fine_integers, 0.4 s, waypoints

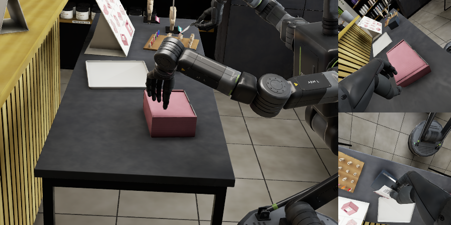R 386 -501 1011, 72 -44 -54, -46 28 -84, 0, tips 16 42 124, 24 51 126, 4 54 124, -12 47 122, -28 49 109. L 630 112 934, 0 1 -100, 1 100 1, 36, tips 15 -21 124, 21 -72 126, 4 -72 125, -13 -73 122, -28 -75 109. Base. Camera 921 1582 1614, -19 -88 -43, -98 17 7
38594,-50068,101070,-11821,20984,-11489,0,1602,4237,12428,2362,5143,12597,365,5407,12433,-1235,4695,12189,-2763,4893,10934,63005,11225,93357,161,31387,102,3592,1521,-2139,12430,2071,-7241,12561,399,-7222,12505,-1255,-7260,12155,-2756,-7472,10931,0,0,0

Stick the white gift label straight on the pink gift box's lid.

38736,-49963,101136,-11819,20977,-11499,10,1747,6258,11589,2002,3760,12011,418,4798,12103,-1235,4690,12189,-2766,4887,10934,63014,11247,93352,159,31389,98,3634,1536,-2084,12460,2068,-7236,12563,399,-7216,12508,-1257,-7241,12151,-2725,-7452,10932,2,-3,1
